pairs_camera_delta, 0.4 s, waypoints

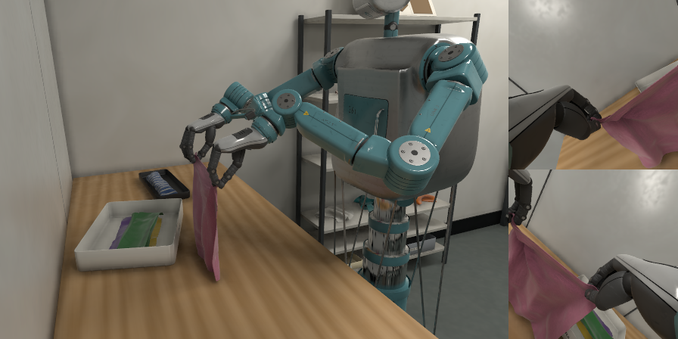R -160 -29 1076, -18 98 6, -84 -12 -53, 0, tips 17 45 121, 21 56 124, 4 54 123. L -75 28 879, -28 93 23, 86 13 50, 0, tips 14 -46 122, 21 -57 126, 4 -50 122. Base. Camera 532, -2 -96 -29

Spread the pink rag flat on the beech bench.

R: position x=+37 y=+16 z=+22 rotation rx=+0.1 ry=-0.3 rz=+1.9 thumb thumb_x=+1 thumb_y=+16 thumb_z=-7 index index_x=-1 index_y=-15 index_z=-6 middle middle_x=+0 middle_y=-4 middle_z=-1 | L: position x=+39 y=+16 z=+21 rotation rx=-1.4 ry=-0.7 rz=+0.8 thumb thumb_x=+4 thumb_y=-19 thumb_z=-9 index index_x=-1 index_y=+17 index_z=-8 middle middle_x=+0 middle_y=+3 middle_z=-1
